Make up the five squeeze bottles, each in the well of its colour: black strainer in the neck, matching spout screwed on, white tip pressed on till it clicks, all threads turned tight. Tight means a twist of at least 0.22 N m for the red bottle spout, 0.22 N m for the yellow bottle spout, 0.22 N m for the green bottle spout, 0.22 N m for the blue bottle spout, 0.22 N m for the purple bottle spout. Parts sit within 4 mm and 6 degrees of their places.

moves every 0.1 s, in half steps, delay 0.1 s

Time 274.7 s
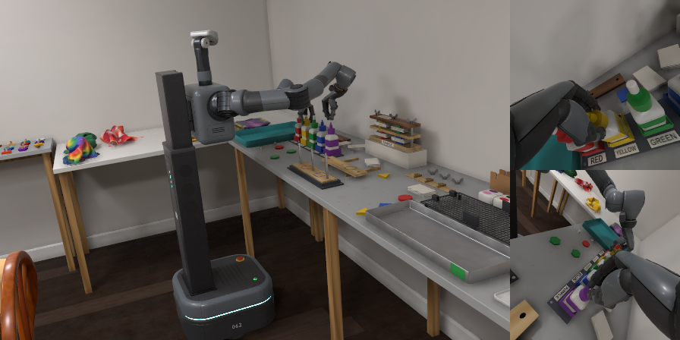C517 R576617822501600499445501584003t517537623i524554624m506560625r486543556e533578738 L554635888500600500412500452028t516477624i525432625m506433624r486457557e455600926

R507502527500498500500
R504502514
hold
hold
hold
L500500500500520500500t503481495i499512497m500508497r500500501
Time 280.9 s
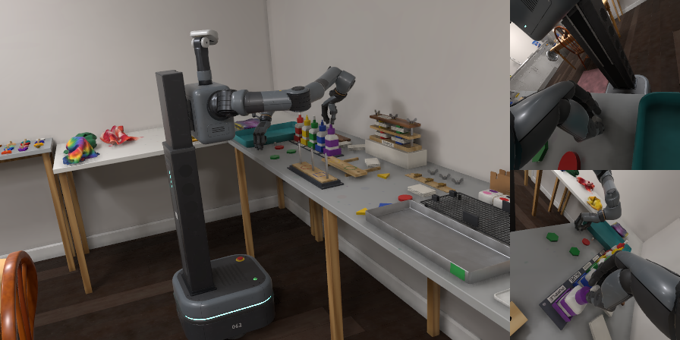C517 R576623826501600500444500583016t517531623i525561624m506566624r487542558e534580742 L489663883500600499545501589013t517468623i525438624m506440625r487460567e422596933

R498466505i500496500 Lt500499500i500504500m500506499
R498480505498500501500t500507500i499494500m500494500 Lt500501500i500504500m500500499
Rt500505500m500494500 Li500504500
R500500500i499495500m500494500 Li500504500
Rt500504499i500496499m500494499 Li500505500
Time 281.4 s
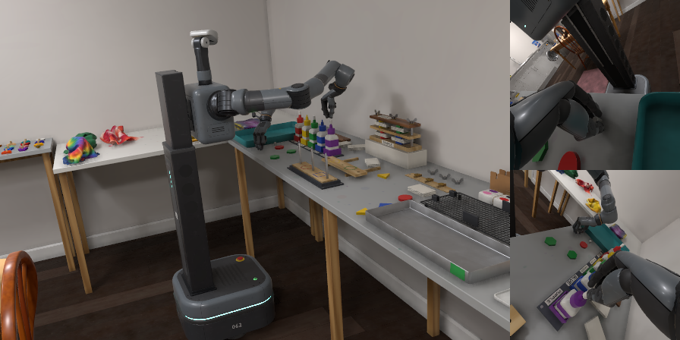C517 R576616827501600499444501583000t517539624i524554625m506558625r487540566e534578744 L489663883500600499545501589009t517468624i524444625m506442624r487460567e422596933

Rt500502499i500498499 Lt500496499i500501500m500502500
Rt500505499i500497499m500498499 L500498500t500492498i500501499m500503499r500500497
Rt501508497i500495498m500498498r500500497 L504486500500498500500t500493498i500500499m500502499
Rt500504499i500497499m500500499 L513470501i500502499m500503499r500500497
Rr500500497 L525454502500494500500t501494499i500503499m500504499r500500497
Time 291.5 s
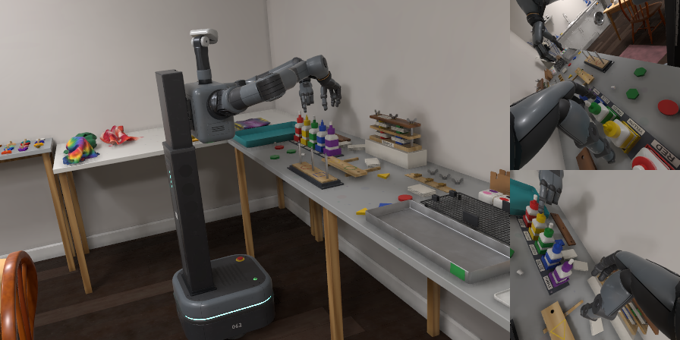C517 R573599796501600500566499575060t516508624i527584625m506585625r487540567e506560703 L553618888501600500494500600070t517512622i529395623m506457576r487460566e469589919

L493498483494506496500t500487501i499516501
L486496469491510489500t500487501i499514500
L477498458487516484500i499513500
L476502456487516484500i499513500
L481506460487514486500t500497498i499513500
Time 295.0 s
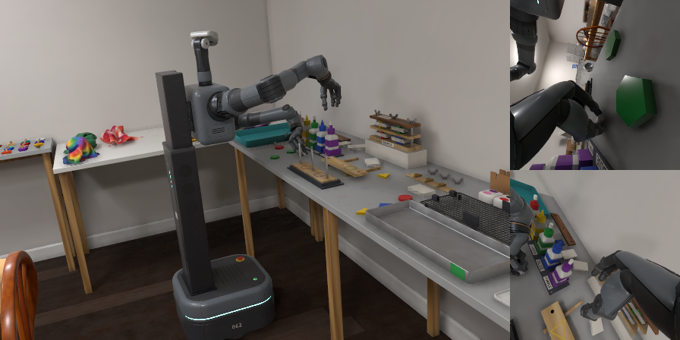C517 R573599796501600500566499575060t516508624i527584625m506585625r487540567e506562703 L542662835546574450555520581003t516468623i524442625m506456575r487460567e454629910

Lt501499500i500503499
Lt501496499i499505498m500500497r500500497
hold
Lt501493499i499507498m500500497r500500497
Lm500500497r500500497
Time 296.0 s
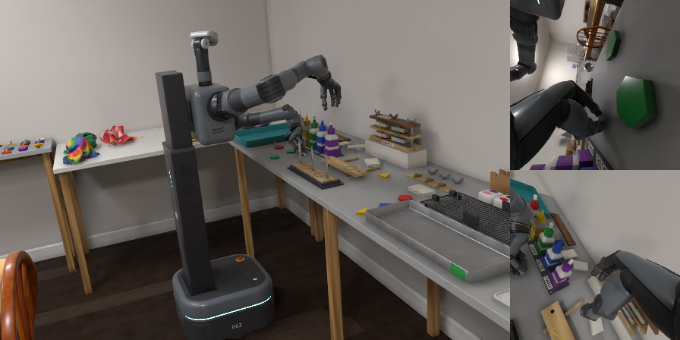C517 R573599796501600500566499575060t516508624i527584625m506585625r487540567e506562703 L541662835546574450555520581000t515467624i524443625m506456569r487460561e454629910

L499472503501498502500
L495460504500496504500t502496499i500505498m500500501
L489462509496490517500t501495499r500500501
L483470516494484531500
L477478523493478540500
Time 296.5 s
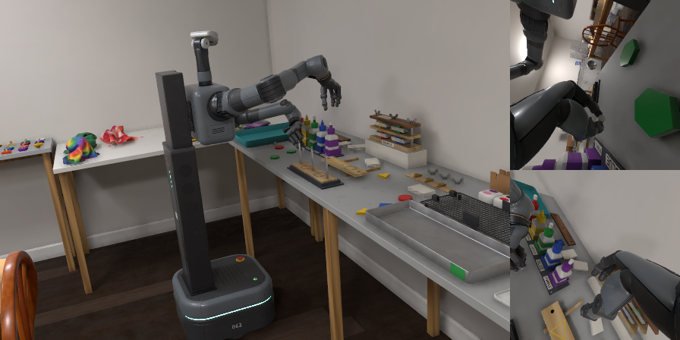C517 R573599796501600500566499575060t516508624i527584625m506585625r487540567e506562703 L540655837542577452548526584001t516467624i524444625m506456568r487459560e453626913

L474482526494474546500
L473488527495472548500
L472494525497470547500
L472500525501470548500e474478526
L473500527503470547500e477472527
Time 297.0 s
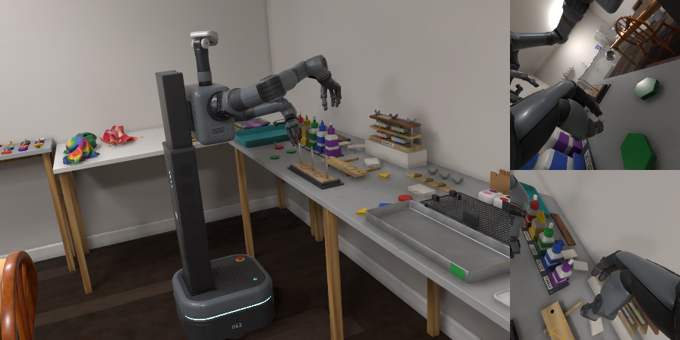C517 R573599796501600500566499575060t516508624i527584625m506585625r487540567e506562703 L532652844518588456511543590001t516467624i524444625m506456568r487459561e448623918

L473500527503468547500t502494498i500506498
L473500527505468548500m500500499r500500499
L473502527509468546500
L473502527511468545500
L472504525513468545500
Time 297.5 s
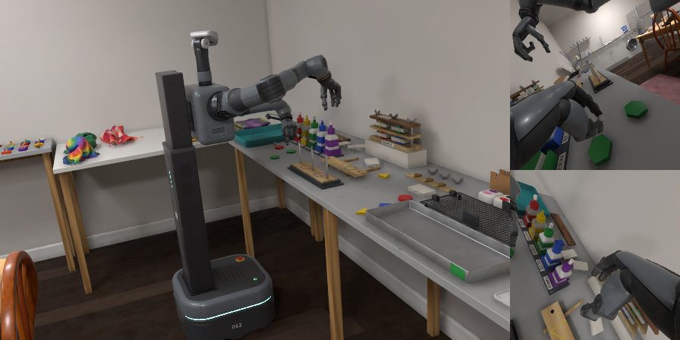C517 R573599796501600500566499575060t516508624i527584625m506585625r487540567e506562703 L523653852487592463463530588001t516467623i524444625m506456567r487459560e440614926

L474504525515468544500t501495499
L474508526518468542500t501494499
L474512526520468541500t501495499i500505498
L475522524519472538500
L480530520515478530500i500504499m500500501r500500501
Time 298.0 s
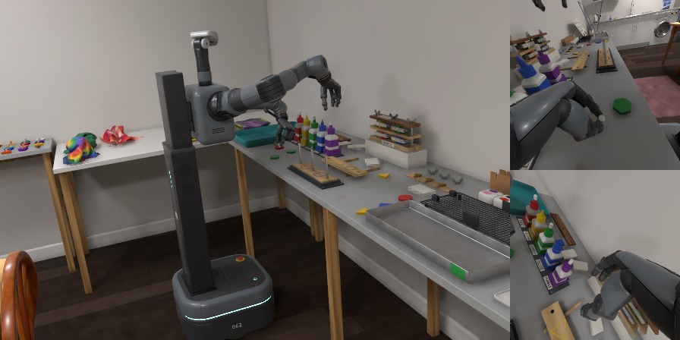C517 R573599796501600500566499575060t516508624i527584625m506585625r487540567e506562703 L515655858464588470436500576001t516467623i524444625m506456567r487459560e437607929

L486528513511484521500
L492520508507490512500
L495510504504496505500
L498504501
hold
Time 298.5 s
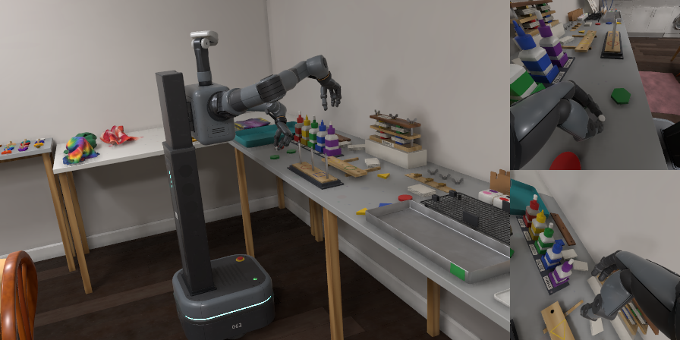C517 R573599796501600500566499575060t516508624i527584625m506585625r487540567e506562703 L512660861455585472429485569001t516467623i524444625m506456568r487459561e437606930

hold
L502506499
L504514498501502497500
L504518498
L504514498t501497500i500504499
L502508499t500499500i500501500
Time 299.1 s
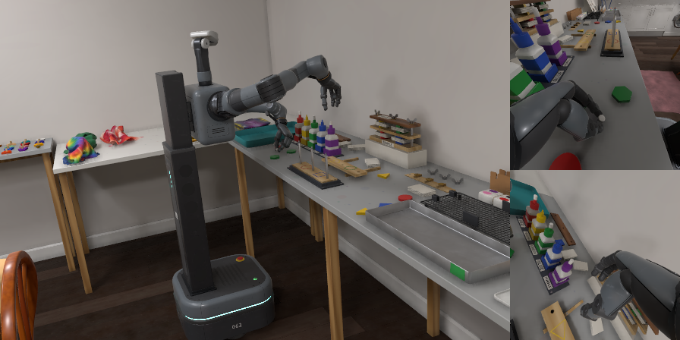C517 R573599796501600500566499575060t516508624i527584625m506585625r487540567e506562703 L513663861455585473429485569001t516467623i524444625m506456568r487459561e438607929

L501502502t500501500i500499500
L498502501t500501500i500498500
Lt500502500i500498500
Lt500503500i500497500
L500500500t501506500i501492500m500500501r500500501
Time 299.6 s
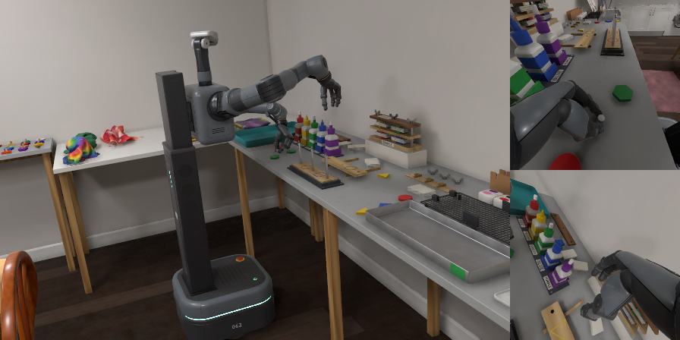C517 R573599796501600500566499575060t516508624i527584625m506585625r487540567e506562703 L513664861456585473429485569003t515469624i524442625m506456568r487459561e438608929

L506486504t501508500i501486499m500500504r500501503
L515468509t501505500i501486499m500500505r500501504
L523450512t501502500i501494500m500500505r500501504e517476504
L526440515i500500501r500500503
L524434516i500503501r500500502
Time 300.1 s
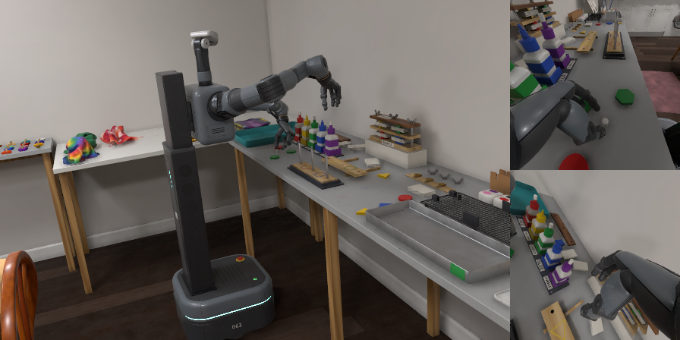C517 R573599796501600500566499575060t516508624i527584625m506585625r487540567e506562703 L517656863456585473429485569017t516476624i526429625m506456574r487460565e441603930

L521436513m500500501
L515448509
L509464505
L503484503
hold
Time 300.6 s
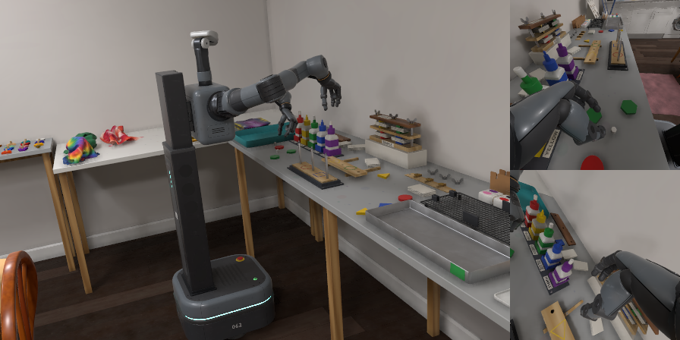C517 R573599796501600500566499575060t516508624i527584625m506585625r487540567e506562703 L521643866456585473429485569015t517476624i525432625m506456575r487460566e443600930

L502500499
hold
R499502503t500503500i500497500m500497500 L498498501t500502500i500498500
R491508515t500508500i499491500m500491500 L495492513502498499500t500507500i501493500
R480516530500502500500t500512500i499488500m500488500 L490484528505496496500t500513500i501487500
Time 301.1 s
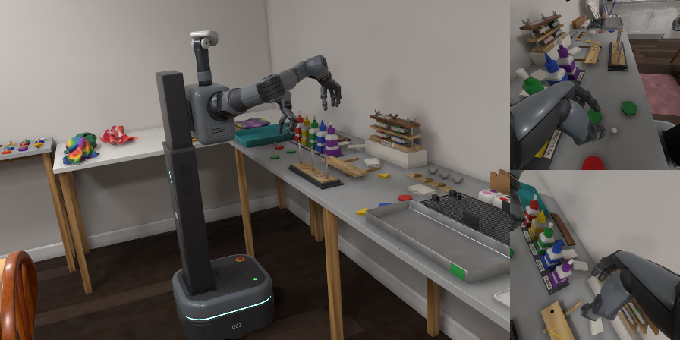C517 R573599796501600500566499575059t516509624i527584625m506585625r487540567e506562703 L521643866455585473429485569016t517476624i525431625m506456575r487460566e443600930

R465528559500504500500t500511500i499488500m500488500 L484470555510490493500t500514500i501486500
R450542585500506500500t500510500i499489500m500488500 L476456576515486489500
R439552601500506500500t500510500i500495500m500494500 L473446593517482488500
R436554604500508500500t500503500i500495500m500495500 L469442599519482488500e420418513
R435554607500508500500t500504500e564536568 L469442600518482486500
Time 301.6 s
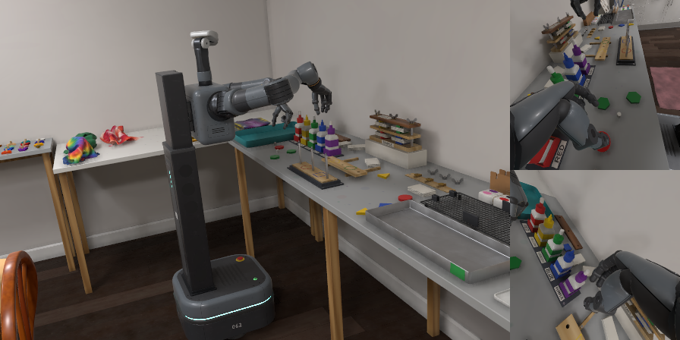C517 R563608813501600500569499573028t516524624i525568625m506568625r487540567e515567710 L517634882465591478422484560038t517491624i527416625m506456575r487460566e430589934

R435554607500508500500t501503499m500497499e564536583 L469442600518480486500
R435554607502508499500t500502500m500499500e560542592 L469442600516480487500
R435554607502508499500t500501500e553542601 L469442600516480487500
R437556606500508500500e545540614 L469440600515480485500
R437554606500508500500 L471440600515480485500
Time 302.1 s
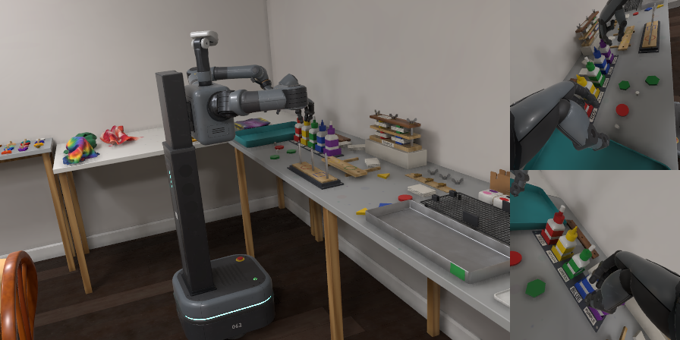C517 R545623842501600500574499567021t517528624i525565625m506565625r487540567e531577733 L509619909480597487410487542039t517491624i527416625m506456575r487460566e408564930

R435554607502508499500 L471442598513480484500
R435554607502506499500 L472446595511480484500
R435554607500506500500e495532624 L475454583510484487500
R435554607500508500500e482528625 L480464565509486490500
R437556606502508499500e470530622 L486476543506490493500
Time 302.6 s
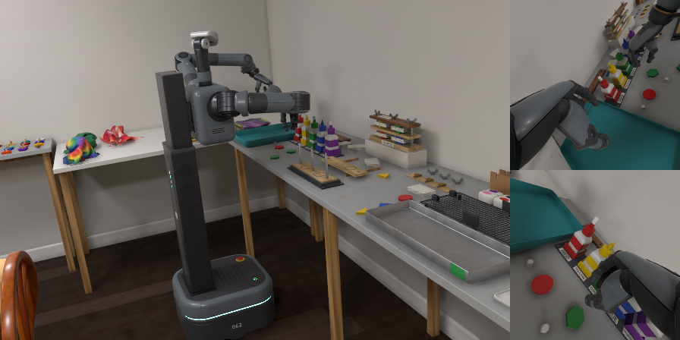C517 R527639873501600499579500561021t517528624i525565625m506565625r487540567e534589774 L501604937497600497403498523039t517491624i527416625m506456575r487460566e397543915

R440554602502508499500e460528613 L491484526505494496500
R449544588503506501500 L497492512
R459536570503504501500
R472526547
R484514529500502500500
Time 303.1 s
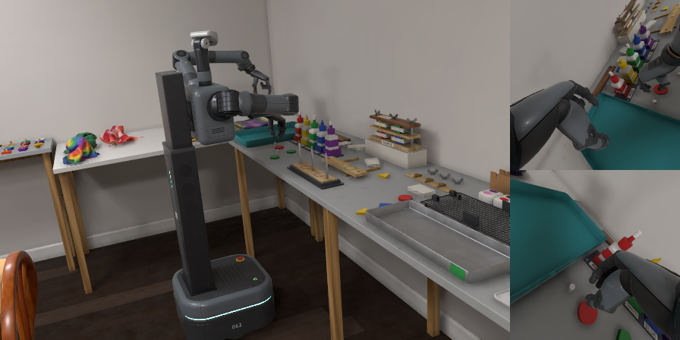C517 R513650895501600500582499557021t517528624i525565625m506565625r487540567e525595795 L500601942500600500402500519039t517491624i527416625m506456575r487460566e396542914

R492506512
L499500498
hold
hold
hold
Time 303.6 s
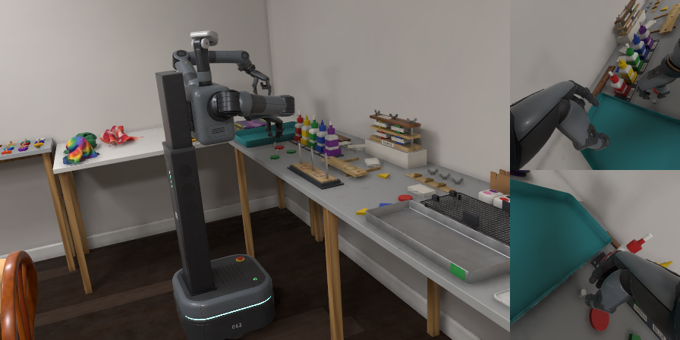C517 R511652899501600500583499556021t517528624i525565625m506565625r487540567e522596799 L500601942500600500402500519039t517491624i527416625m506456575r487460566e396542914

hold
hold
R500498500
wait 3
R497510503
R495522509
R496534511
R499540507t500503500i500497500m500496500
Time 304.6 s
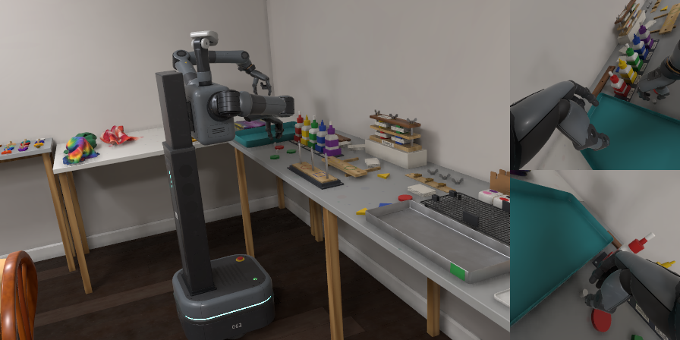C517 R510655900501600500583499556021t517528624i525565625m506565625r487540567e520598801 L500601942500600500402500519039t517491624i527416625m506456575r487460566e396542914

R499534503t500506500i500495500m500494500e496508500
R500522500
Rt500505500i499495500m500494500
R499502498t500505500i499495500m500494500
Rt500505500i499495500m500494500
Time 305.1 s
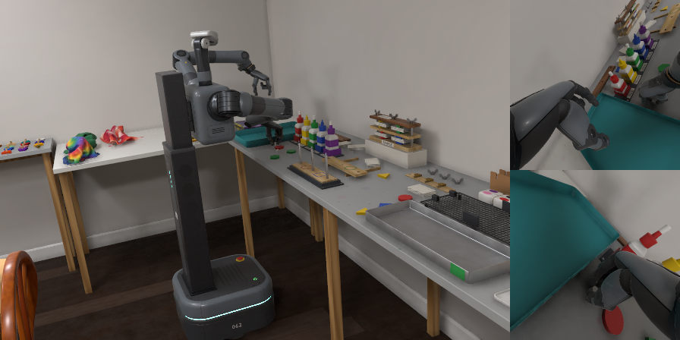C517 R510661901501600500583499556010t517533624i525560625m506559625r487540567e519599801 L500601942500600500402500519039t517491624i527416625m506456575r487460566e396542914

Rt500500499i499494500m500500499
Rt500500499
Rt500507498i500498499m500495498
Rt501513497i500498498m500493498r500500497
Rt501511498i500500499m500494499
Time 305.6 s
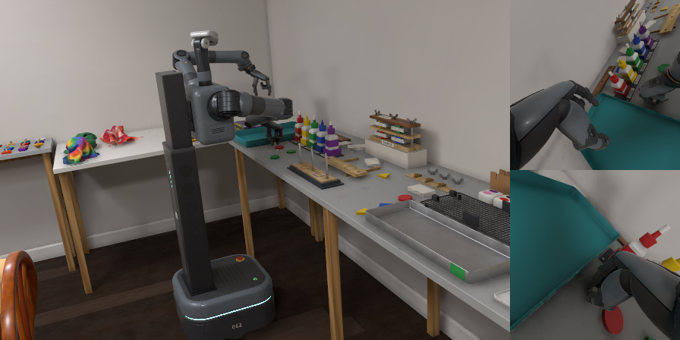C517 R510661901501600500583499556007t516533624i524555625m506558625r487540567e519599801 L500601942500600500402500519039t517491624i527416625m506456575r487460566e396542914

Ri500498499m500494498r500500497
R502498499i500497499m500493497r500500497
R508484499i500496499r500500497
R517464495
R535438489r500500497
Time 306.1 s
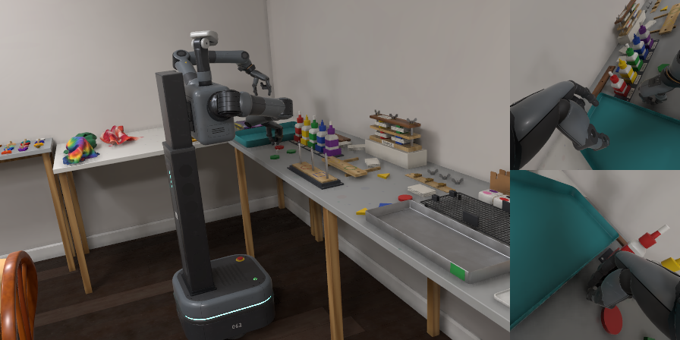C517 R512659900501600500583499556005t517535624i524556625m506557626r487540561e521598800 L500601942500600500402500519039t517491624i527416625m506456575r487460566e396542914

R555418485
R574406479e532452464
R587400475t500509497r500501498e533446455
R591398474e528446455
R589400474
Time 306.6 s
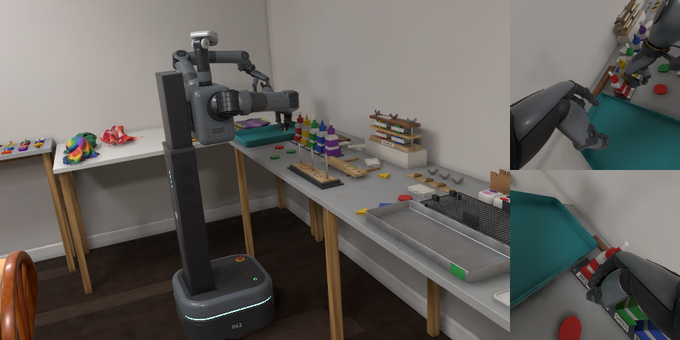C517 R527639896501600500583499556005t517535624i524556625m506557626r487541559e527589793 L500601942500600500402500519039t517491624i527416625m506456575r487460566e396542914

R580410478t500510497r500501499
R572426480
R568454481r500501499
R565478483
R551494487
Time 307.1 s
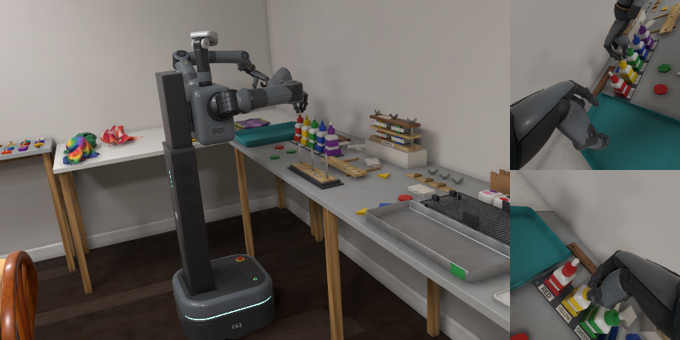C517 R548617890501600500583499556005t517535624i524556625m506557626r487542557e531579785 L500601942500600500402500519039t517491624i527416625m506456575r487460566e396542914

R535504489
R515504495
R506502498
hold
hold
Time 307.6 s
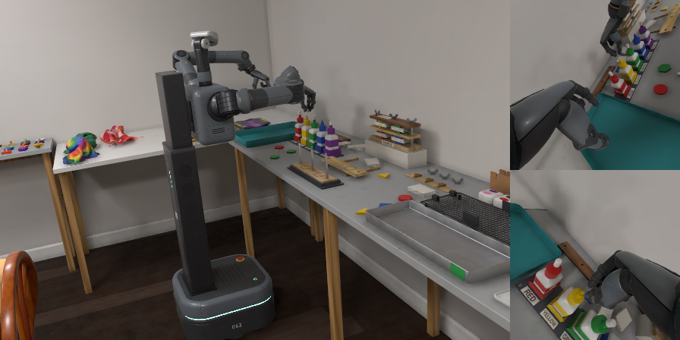C517 R556617888501600500583499556005t517535624i524556625m506557626r486543557e532579783 L500601942500600500402500519039t517491624i527416625m506456575r487460566e396542914

R493504505
R489510509
R491516508e499500507
R495522504
R500522500
R500524500
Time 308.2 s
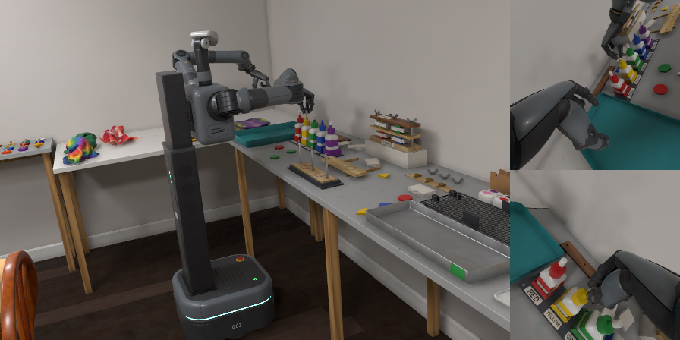C517 R554620890501600500583499556005t517535624i524556625m506557626r486543557e531580784 L500601942500600500402500519039t517491624i527416625m506456575r487460566e396542914

R500522500
R497520499t500510497m500493497
R497516499t501511497i500497499
Rt501512497m500492497
hold
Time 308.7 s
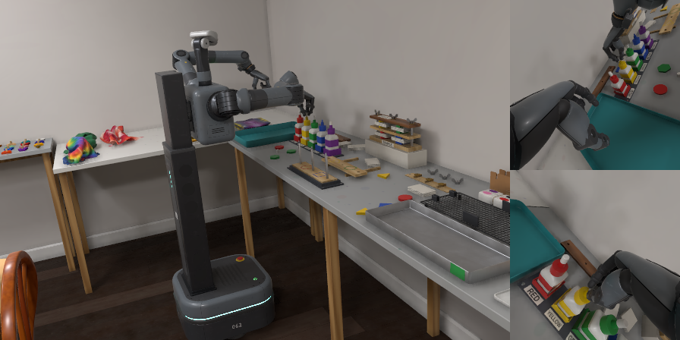C517 R554623890502600500583498556004t517536624i524554624m506557625r486543557e531582784 L500601942500600500402500519039t517491624i527416625m506456575r487460566e396542914

R500512500t500511497m500492497
Rt500508498m500494498
R500506500t500503499i500499499m500498499
R500502500t500499500i500501500m500501500
Rt500499500i500502500m500501500
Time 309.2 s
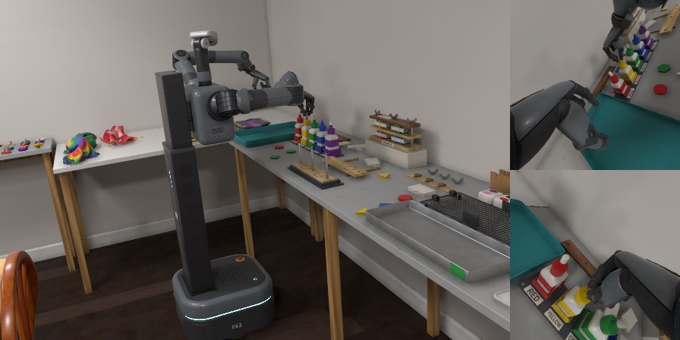C517 R554623890501600500583499556004t517536624i524554624m506558625r486543557e531582784 L500601942500600500402500519039t517491624i527416625m506456575r487460566e396542914

R499502498t500498500i500502501m500502500
Rt500498499i500503500m500502499
R499498498t500495499i501507500m500505499r500499502
R500486500t500494500i501508500m500507500r500499505
R500474500t500504500i500497500m500496500r500498510
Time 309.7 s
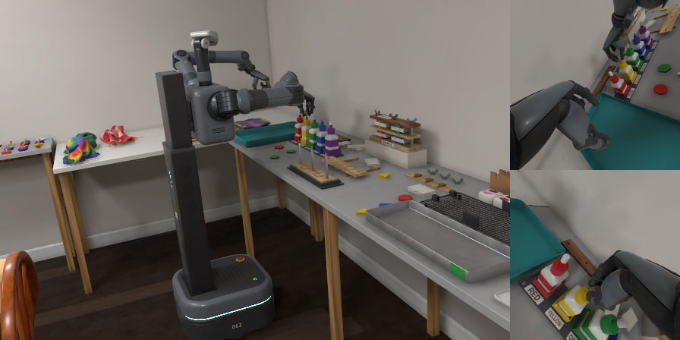C517 R554623890501600500583499556011t517533623i525558624m506561625r486542557e531582784 L500601942500600500402500519039t517491624i527416625m506456575r487460566e396542914

R503468501t500505500i500496500m500495500
R503468501t500506500
R501480502t500505500i500495500m500494500
R500494500t500504500m500495500
R500500500t500505500i500495500m500494500
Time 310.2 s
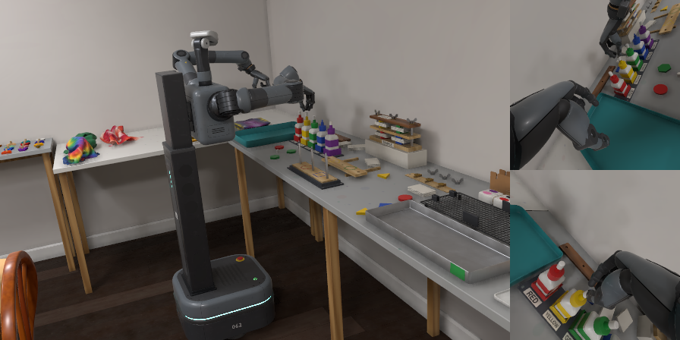C517 R555617890501600500583499556005t517536624i524557625m506558625r487540567e531579785 L500601942500600500402500519039t517491624i527416625m506456575r487460566e396542914

Rt500505500i500496500m500495500
Rt500502499i500498499m500498499
R500504500t500508497i500495498m500496498r500500498
R500510500t501513495i499492497m500493497r500500497
R499518498
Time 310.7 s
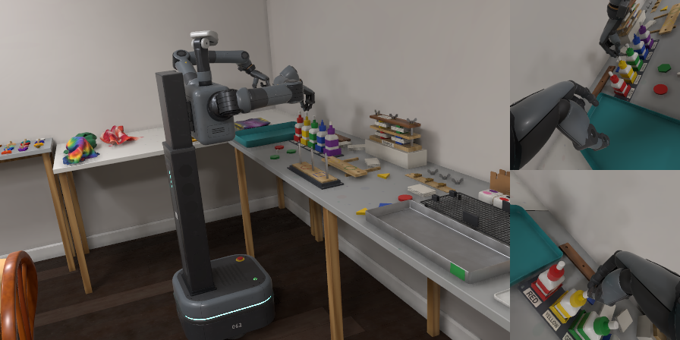C517 R555617890501600500583499556000t517540623i524552624m506551624r487540566e531579785 L500601942500600500402500519039t517491624i527416625m506456575r487460566e396542914

R499522498t501504499i500497499m500499499r500500497
R500522500t501503500m500501500r500500497
R500528500501500502500t501506499i500496499m500500501
R500534500t501508498m500499501r500501498e502508499
R503540501t501509497i500494498m500499501
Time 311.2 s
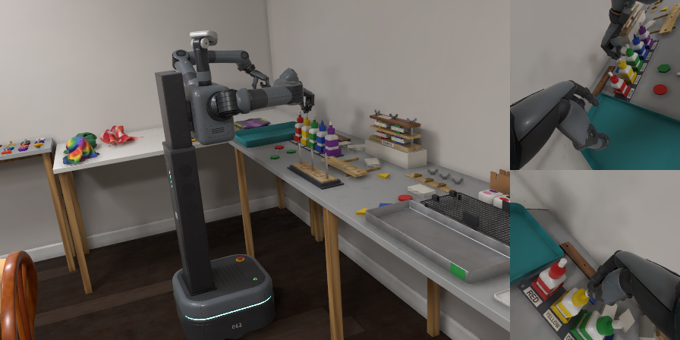C517 R554620890502600501583498556000t517541624i524552625m506548622r487540562e531581785 L499600941500600500402500519039t517491624i527416625m506456575r487460566e396542914

R503538501t501508497i500495498m500501501r500501499
Rt501511496i499493497m500499500
R502536499
Rt501512495i499492497m500498500r500500498
R502532499t502513495i499491497r500501498
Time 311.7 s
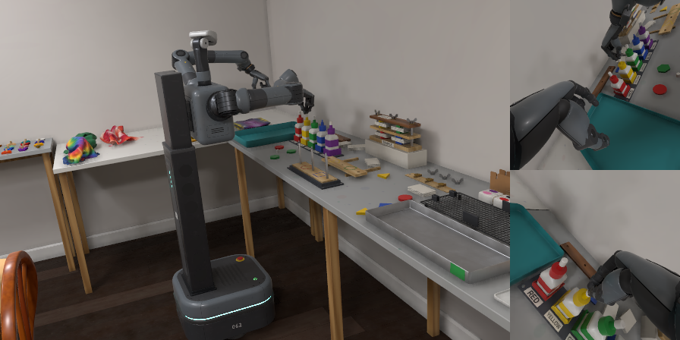C517 R554621890502600501583498556000t517542623i524552625m506547621r487542560e531581784 L499601941500600500402500519039t517491624i527416625m506456575r487460566e396541914

R504512498
R502490499t502514495m500497500r500501498
R495480493498504501500
R481474486500506500500i499492496
R465478476502510499500t501507497i500497498m500502500r500499501
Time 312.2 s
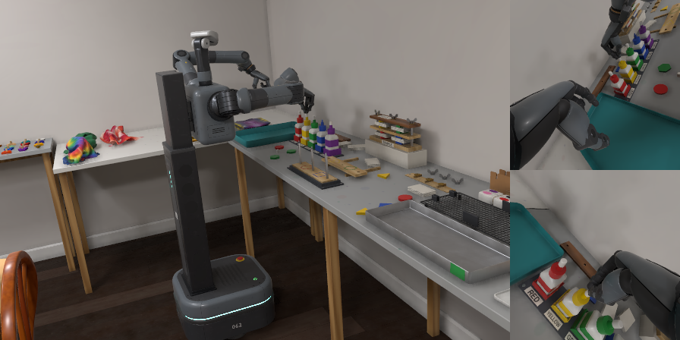C517 R553618889500600500584500555000t517543623i524552625m506548623r486543557e532579784 L500601942500600500402500519039t517491624i527416625m506456575r487460566e396542914

R456488469502514499500t500495500i501507500m500511501r500498506
R453514466500518500500t500486500i501515501m500517501r500499507e505502482
R447540462498520501500i501512500r500499506e504512485
R437562455498522501500t500489501m500509501r500499505e504530483
R428574450498524501500e502538488
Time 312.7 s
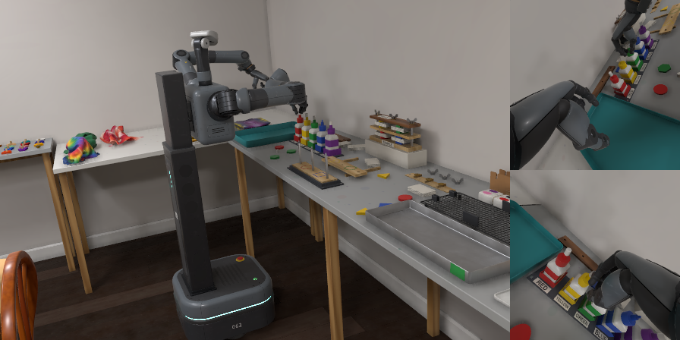C517 R542620881501600501590499543013t517533623i525563625m506562624r487541564e533580780 L500601942500600500402500519039t517491624i527416625m506456575r487460566e396541914

R424580446500526500500e499542494
R424580446500526500500e497544497
R428576449499524503500e494546501
R429572452499524503500e491546504
R440562458498520501500e492532508
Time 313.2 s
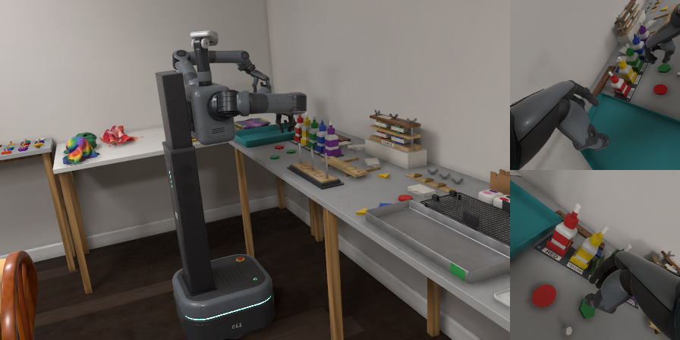C517 R523640867501600501598499522021t517528624i525565625m506565625r487540567e533592777 L500601942500600500402500519039t517491624i527416625m506456575r487460566e396542914

R452550469498516501500e497504512
R469534479498512501500e499488513
R481520486e500486509
R491510493500502500500e500492504
hold
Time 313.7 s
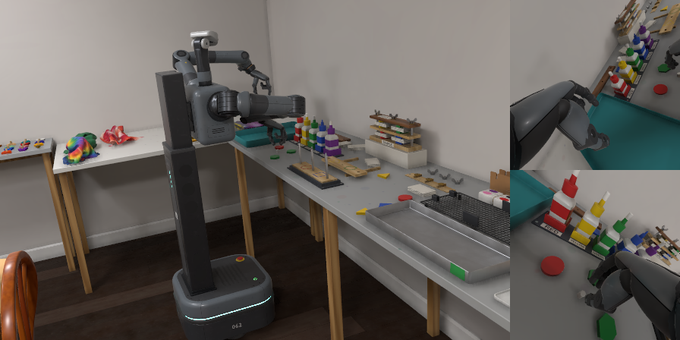C517 R512652859501600500600499508021t517528624i525565625m506565625r487540567e532593779 L500601942500600500402500519039t517491624i527416625m506456575r487460566e396542914

hold
hold
R502510506
R502520510
R500532509
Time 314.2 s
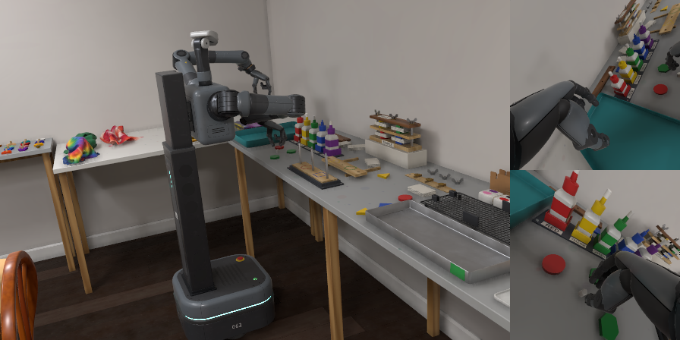C517 R512654860501600500600499508021t517528624i525565625m506565625r487540567e532594780 L500601942500600500402500519039t517491624i527416625m506456575r487460566e396542914

R501538506t500504500i500497500m500497500
R501534502t500506500i499494500m500495500
R500522500500500500500t500506500m500495500
Rt500506500i499494500m500495500
Rt500505500i499494500m500495500
